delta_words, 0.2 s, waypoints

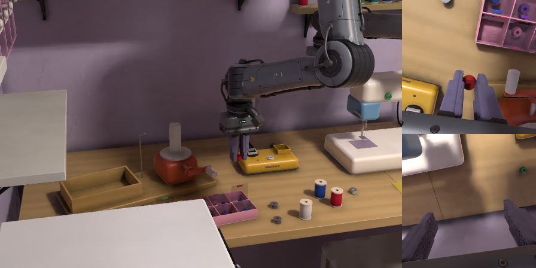R 380 543 1682, 0 100 0, -98 0 -22, 94. L 96 633 1341, 0 100 0, -95 0 -32, 19. Base. Camera 748, 0 39 92, 100 1 0

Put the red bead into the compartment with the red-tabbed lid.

R right 0 L left 10 up 2 near 48 tipaway 0 close 8
